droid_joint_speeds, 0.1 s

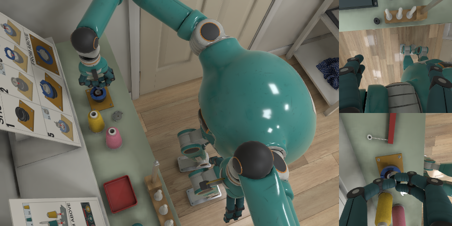R joints 116 79 -68 112 106 -96 -121, 473 -219 79, -6 0 -100, -100 -4 6, 0, tips 0 -8 128, 12 7 130, -12 7 130. L joints 151 102 -56 141 -29 108 -5, 220 248 233, 0 0 -100, 0 -100 0, 126, tips 0 75 145, 12 -74 147, -12 -74 147. Torso joints 321. Base. Camera 462 362 989, -20 -41 -89, -96 26 9

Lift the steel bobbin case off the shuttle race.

[-0.16, 0.65, 0.07, 0.47, 0.14, 0.15, 0.92, 1.00, 0.000, 0.000, 0.000, 0.000, 0.000, 0.000, 0.000, 0.000, 0.000, -0.01, 0.02, 0.00, 0.00, -0.01, 0.00, -0.02, 0.00, 0.000, 0.000, 0.000, 0.000, 0.000, 0.000, 0.000, 0.000, 0.000, 0.000, 0.000, 0.000, 0.00]
